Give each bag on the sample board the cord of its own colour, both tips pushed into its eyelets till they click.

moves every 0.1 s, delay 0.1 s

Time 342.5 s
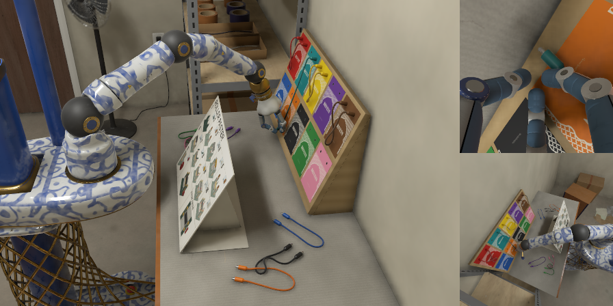C534 R544723617537593505592462512013t500485647i512507647m488507647e460626575

R491496499t500493500i507504500m493504500
R488495499t500490500i509505500m491505500
R488495499
R492496504500500501500
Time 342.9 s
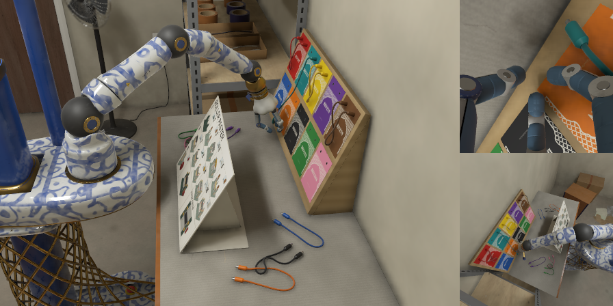C534 R540721617538592505592462512028t500478647i519511646m481511647e458622575

R496498510
R498499512
R499499512
R499500507
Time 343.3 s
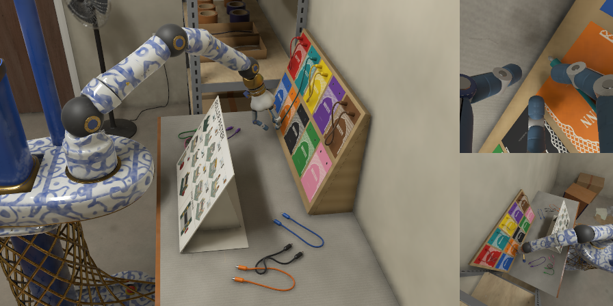C534 R538720621537593505592463512034t500475647i521513647m479512647e457622576

hold
hold
hold
hold
